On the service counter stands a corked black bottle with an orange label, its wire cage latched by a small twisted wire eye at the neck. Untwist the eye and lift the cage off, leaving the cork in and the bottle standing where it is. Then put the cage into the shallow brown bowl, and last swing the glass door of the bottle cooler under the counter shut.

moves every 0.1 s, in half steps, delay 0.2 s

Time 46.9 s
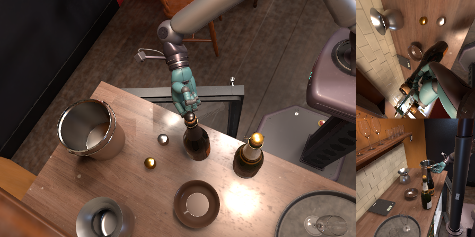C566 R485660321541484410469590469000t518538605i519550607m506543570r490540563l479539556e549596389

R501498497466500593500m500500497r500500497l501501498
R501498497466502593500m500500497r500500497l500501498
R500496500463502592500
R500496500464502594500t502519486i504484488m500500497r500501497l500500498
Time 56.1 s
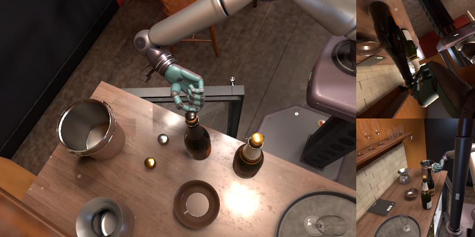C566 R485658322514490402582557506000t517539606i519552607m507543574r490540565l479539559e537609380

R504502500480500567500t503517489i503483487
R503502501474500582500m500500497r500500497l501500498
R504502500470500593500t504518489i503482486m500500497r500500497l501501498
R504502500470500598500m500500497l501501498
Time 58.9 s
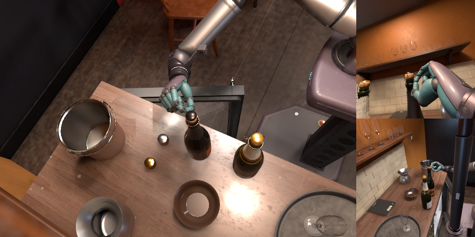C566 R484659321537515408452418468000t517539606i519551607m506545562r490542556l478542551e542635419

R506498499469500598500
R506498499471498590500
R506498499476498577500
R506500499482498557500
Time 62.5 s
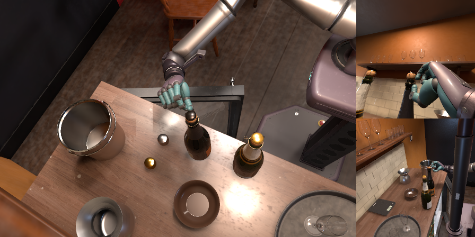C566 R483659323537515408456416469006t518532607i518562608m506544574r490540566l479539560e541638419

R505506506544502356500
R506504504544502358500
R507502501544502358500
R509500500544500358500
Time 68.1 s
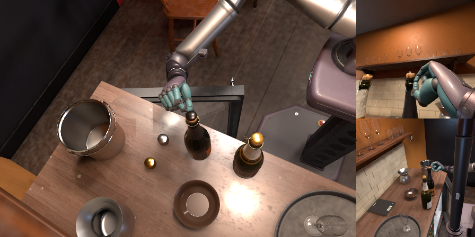C566 R484659321535515408461413471000t517539606i519551608m507545563r490542556l478541551e540639419

Rt500498500i500502500
Rt500495500i499504500
Rt500490500i499513499m500499503r500499502l500499501
R503498501t499480501i497525499m500499507r500497503l501497503
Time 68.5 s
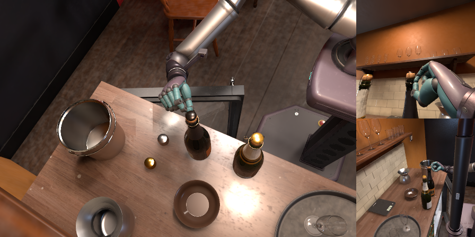C566 R484659321536515408461413471000t517537606i519553608m507545563r490542556l478541551e540639419

Rt498482502i497522500m500498507r500498506l501498505
Rt498488501m500499507r500499504
Rt499495500i499504500m499500505r500500503
Rr500500502l500501503
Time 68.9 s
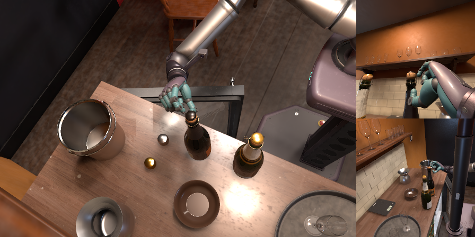C566 R484659321536515408461413470025t516519607i516576607m507543569r490540560l479539555e540639419

Rt501499500m500501502r500500502l500500504
Rr500500502l500500503
R503498505r500500502
R499496512r500500502
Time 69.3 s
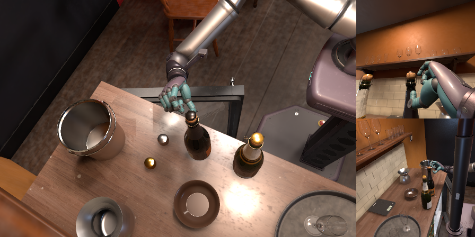C566 R484659321536515408460413470029t516516607i516578607m506544574r490540564l478539559e540639419

R497494517505502497500
R495490522515508495500
R497482526529516491500
R497470528542526485500
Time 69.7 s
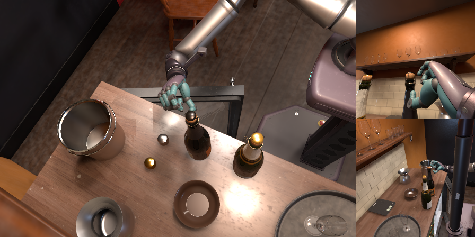C566 R483659323535517408459414469029t516516607i516578607m507544574r490540566l478539559e541638420

R500460529552532483500
R504450522559536479500e590328494
R507444515565538479500
R508438503567540478500
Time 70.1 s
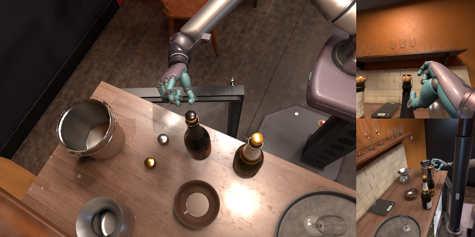C566 R482655327524536410447427457029t516516607i516578607m507544574r490540566l478539559e551619423

R509438491567542478500
R512442479567542478500
R514452465567544478500
R517464452568544480500
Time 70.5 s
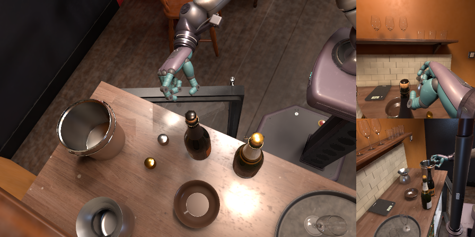C566 R482647327513564424429453448029t516516607i516578607m507544574r490540566l478539559e567591411

R518482448566544480500
R517504452564544481500
R516518464560544483500
R513526476553540486500
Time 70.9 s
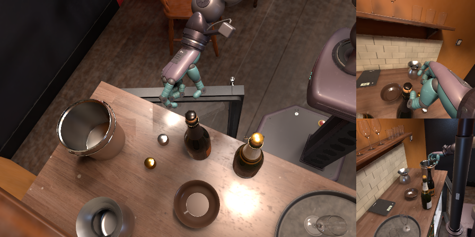C566 R484645320508585449413480454029t516516607i516578607m507544574r490540566l478539559e580574387

R509522487543532489500
R506518493532524492500
R504516494522516494500
R504520494
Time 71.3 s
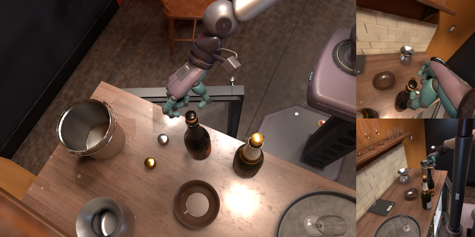C566 R485650318507595470405497468029t516516607i516578607m507544574r490540566l478539559e585571373

R506524493
R506526495
R505522496
R505516497
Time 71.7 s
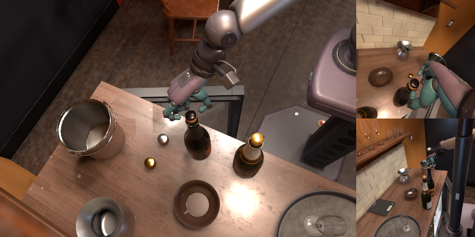C566 R486653317508596475404500471029t516516607i516578607m507544574r490540566l478539559e584571371

R504510498
hold
Rm499500502
hold
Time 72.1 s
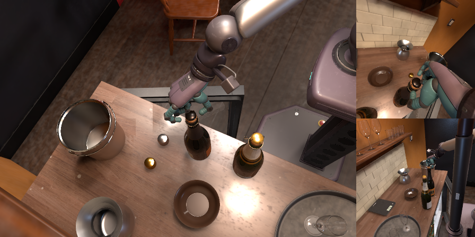C566 R486655317507596475404500472029t516516607i516578607m507544572r490540566l478539559e583571371

hold
Rt500504499i500495500m500500502
hold
Rt501506499i501495500
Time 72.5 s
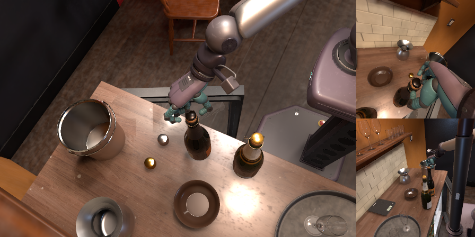C566 R486655317507597475404500472028t516517607i516577607m506544572r490540566l478539559e583571371

Ri501495500
Rt500503500i500495500
Ri500495500
Ri501495500
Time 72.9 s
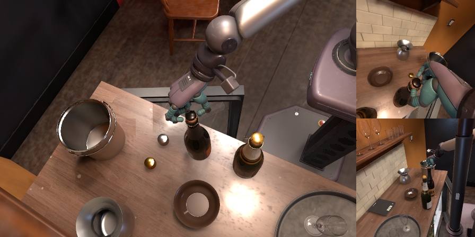C566 R486655317507597475404500472019t517522606i517570607m506544572r490540566l478539559e583571371

Rt501503500i501495500
Rt501503500i501495500
Rt501504500i500495500
Rt500503499i500497498
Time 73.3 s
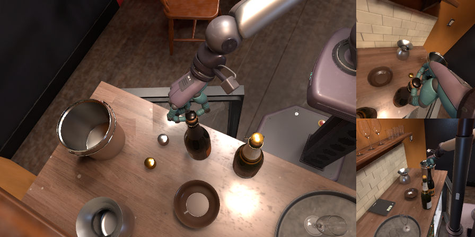C566 R486655317507597475404500472015t517525606i518565608m506543572r490540566l478539559e583571371

Rt501510496i502490494m500500499r500501498l501500498
Rt502518492i504483490m500500497r500500497
Rt502520491i504481489l501500497
R506502499500498500500t501521491i502479489m500500497r500500497
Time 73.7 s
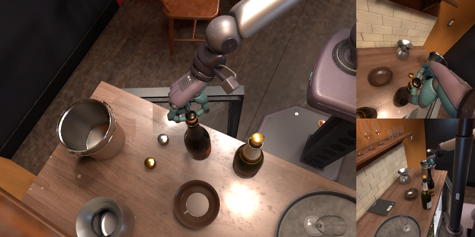C566 R486655317507597475404500472013t518526606i520565608m506544571r490541564l479539558e583571371

R506502499500492500500i498479488m500500497r500500497l501500498
R506504504500484500500m500500497l500500498
R504504500500476500500t503520490i504478487m501500497r500500497l500500498
R504504498500468500500
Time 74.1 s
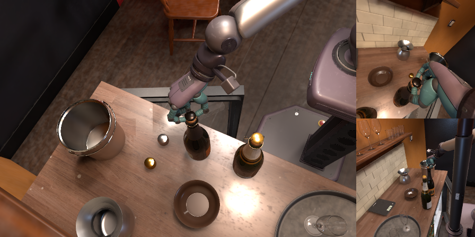C566 R486655317508597475405500469013t518527607i519565608m506544567r490540561l479539555e583571371

R504504498502462499500m500500497r500501497l500501498
R506504499500456500500
R506504499499454498500
R506504499499452498500m500501499r499501499l500501498
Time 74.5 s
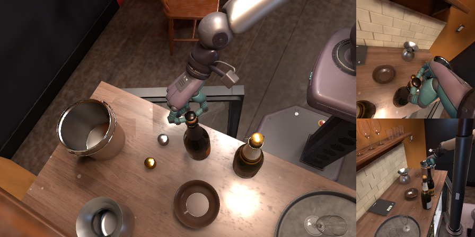C566 R485655317512597477412500453013t520526607i517565608m506544564r490541558l479540553e579573375

R506504499499452498500
R504504500500452500500
R503504503500452500500t497521489i504479488m500501499r500501499l500501499
R503502503500454500500
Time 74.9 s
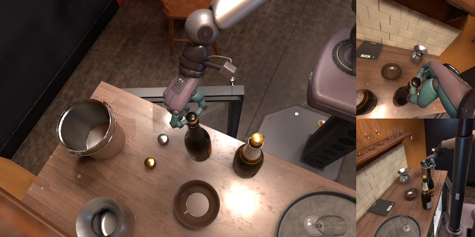C566 R486655316517597481426500433013t521526607i518565608m506545563r490542557l478541551e572577380

R501502502500458500500
R503502501500462500500
R503502501500470500500
R504502500500478500500
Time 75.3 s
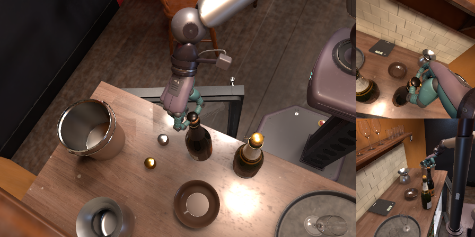C566 R486655316521597485442500418013t522526607i519564608m506545562r490542556l478542551e566580383

hold
hold
hold
R504504500497496499500
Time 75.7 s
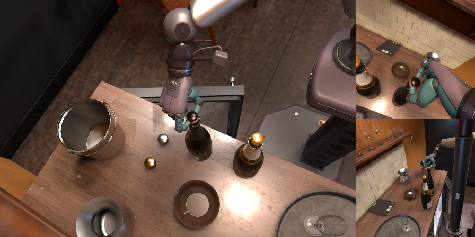C566 R486655316522597487449500414013t523526607i519564608m506545562r490542556l478542551e563582383

Rt494521488r500501500
hold
hold
R504502500500498500500t497511495i501489495
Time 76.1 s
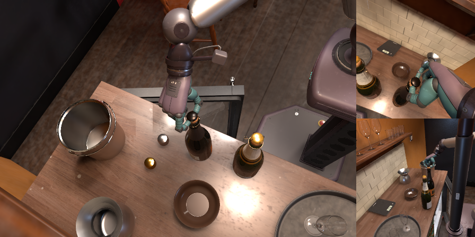C566 R486655316523597487450500414013t522527607i519564608m506545562r490543556l478542551e563582384

Rt501500500i500499500r500499500
Rt500498500i500502500
Rt500495501i500504500
R504502500t498490500i499512500m500499503r500499502l500499501
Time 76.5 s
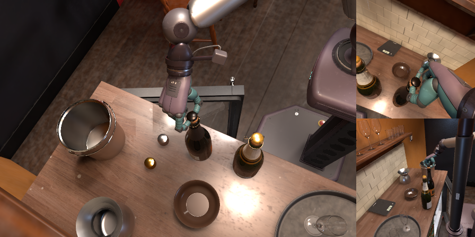C566 R486655316523597487450500413014t523526608i519565608m506545562r490542556l478542551e563582384

Rt497488500i498513500m500499506l501497503
Rt495493499i498509499r500499506l500499504
Rt495498499m500500506r500499504l500499503
Ri499500500m500500506l501499506
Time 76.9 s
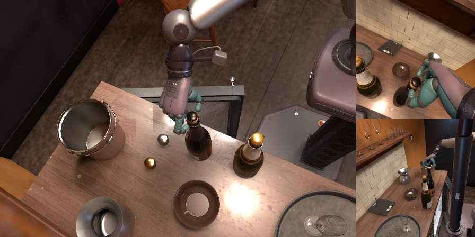C566 R486656316523597487451500413031t520515608i517578608m506544567r490541559l478540553e563583384

R503498501t498501499r500500502
Rr500500502
Rm500500503r500500502
Rm500500503r500500502
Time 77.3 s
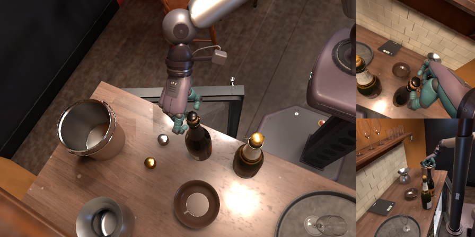C566 R486655316523597487450500413030t516516607i516578608m506544572r490540563l479539559e563583384

Rm500500503r500500502
Rm500500503r500500502
Rm500500503
Rm500500503
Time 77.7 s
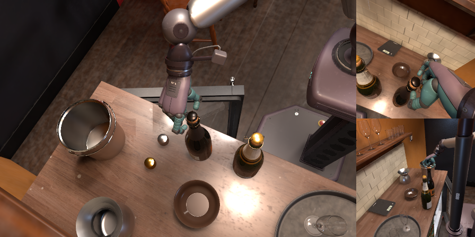C566 R486655316523597487450500413029t516516607i516578608m506543573r490540565l479539559e563583384

R504500500499504498500
R504500500497512495500
R503500503493524490500m499501503
R503500503489538485500
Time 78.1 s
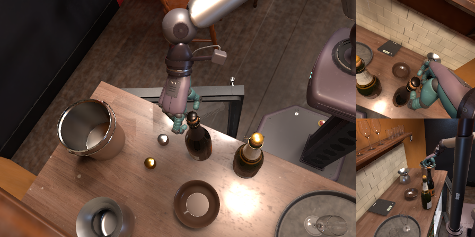C566 R486655316523596486449500414029t516516607i516578608m506543574r490540566l479539559e563582384

R504500505485550483500
R505500506482558480500
R506500508479562479500
R506500508477564480500m501500500
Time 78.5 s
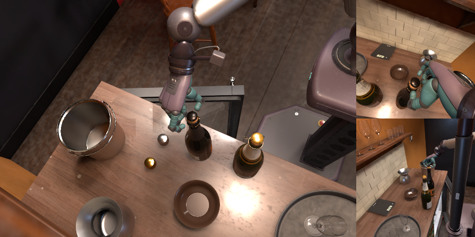C566 R486655316527593474431500428029t516516607i516578608m505544576r490540566l479539559e567580384

R504502509475564483500m501500499
R506504508474564486500m501500498
R507506506473564488500m500500498
R509508505471564489500
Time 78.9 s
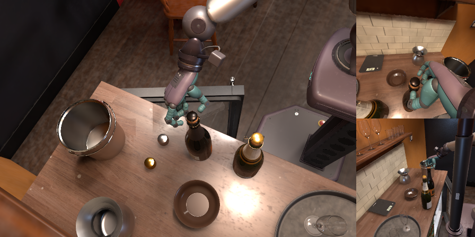C566 R486655316523586454411500454030t516516607i516578608m506544576r490540566l479539559e573577384

R510510502472560493500
R510510502473556495500
R509510500479548497500
R507508501483538497500
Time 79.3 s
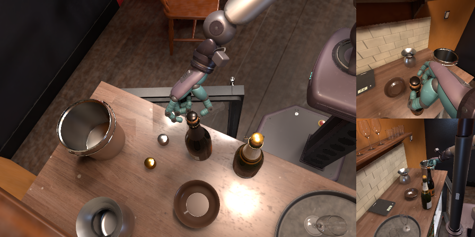C566 R486656316509576436401499485030t516516607i516578608m506544575r490540566l479539559e579574386

R507506501488526499500
hold
Rm500499500
hold
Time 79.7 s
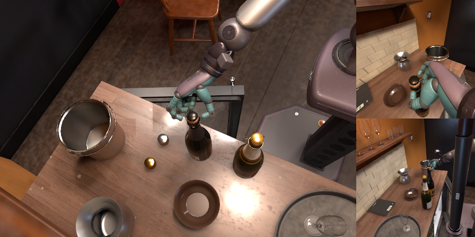C566 R486657316498571430400500503030t516516607i516578608m506544574r490540566l479539559e580575389

hold
hold
R504496500500502500500
R506496499
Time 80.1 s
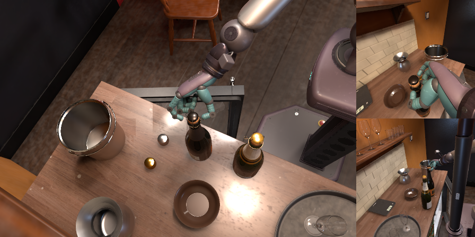C566 R487657315498571429400500503029t516516607i516578608m506544574r490540566l479539559e580575390

R505494497
R505496497
hold
Rm500500499
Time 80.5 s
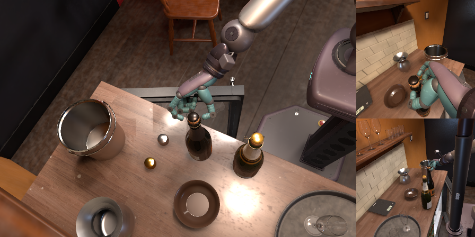C566 R487657315497571429400500504029t516516607i516578608m506543575r490540566l479539559e581574389

hold
hold
Rt501511500i501489500
Rt500503500i500497499
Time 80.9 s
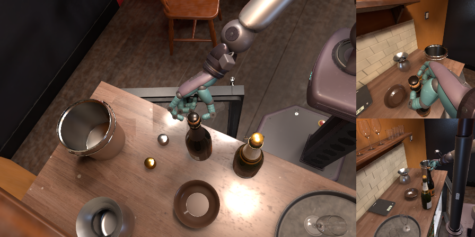C566 R487657315497571429400500504029t516516607i516578608m506544574r490540566l479539559e581574389

Rt501507499i501493498m500500497r500500498l500501498
Rt501509497i501493497r500500497l500500497
Rt501510497i501492497m500500497l501500497
Rt501511496i501492497m500500497r500500497l501500498
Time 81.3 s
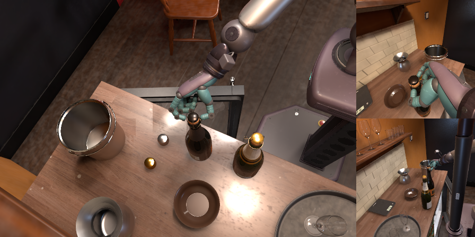C566 R487657315497571429400500504020t516522607i517570606m506544572r490540564l479539558e581574389

Rt501508497i501493498m500500497r500500497l501501498
Rm500500497l500500498
Rm500500497r500500497l500500498
Rm500500497l500500498
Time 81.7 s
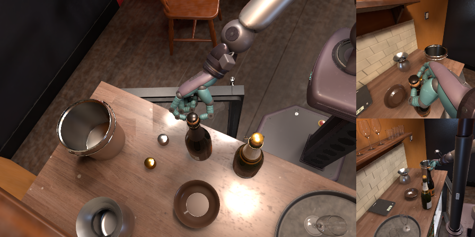C566 R487657315497571429400500504020t516523607i517571607m506544569r491540561l479540555e581574389

hold
Rm500500497r499501498l500501498
hold
hold
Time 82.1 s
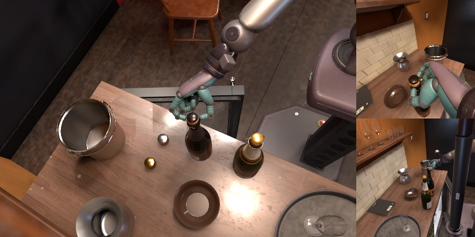C566 R487657315497571429400500504020t516523607i517571607m506544566r490540558l479540553e581574389

R503496503m500501498r500501499l500501499
R503492503
R503488503
R505484502t501508497r500501499
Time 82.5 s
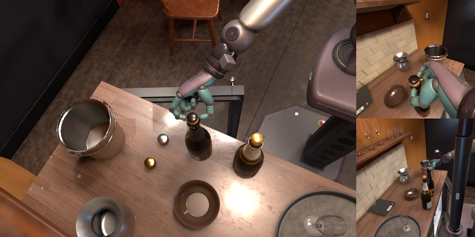C566 R487657315497571429400500504020t516523607i517571607m506545563r490542557l478541551e581574389

R505482502t502509497i502491497l500501500
R503482503t502510497i502489496r500501499
R503484503t502511497i502488495
Rt503513496i502487494
